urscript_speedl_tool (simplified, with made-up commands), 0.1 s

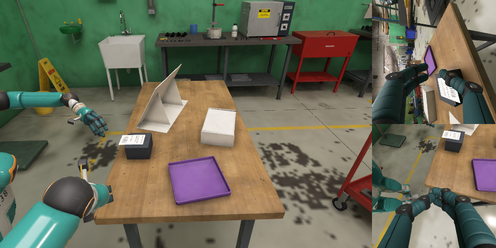R -244 465 371, -22 76 61, 94 0 33, 0, tips 0 -5 145, 12 4 147, -12 4 146. L -378 537 784, 73 41 -55, -34 91 24, 20, tips 0 18 144, 12 -19 146, -12 -18 145. Base. Camera 1495, -1 54 84, 100 2 0

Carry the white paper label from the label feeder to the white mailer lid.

right: speedl(in_tool([0.000, 0.000, 0.000, 0.00, 0.00, 0.00]), a=5)
right: rq_move(255)
right: set_thumb([0.000, 0.000, 0.000])
right: set_index([0.000, 0.000, 0.000])
right: set_middle([0.000, 0.000, 0.000])
left: speedl(in_tool([-0.160, 0.108, -0.088, 0.05, -0.22, -0.10]), a=5)
left: rq_move(202)
left: set_thumb([0.000, 0.000, 0.000])
left: set_index([0.000, 0.000, 0.000])
left: set_middle([0.000, 0.000, 0.000])
set_base([0.000, 0.000, 0.00])
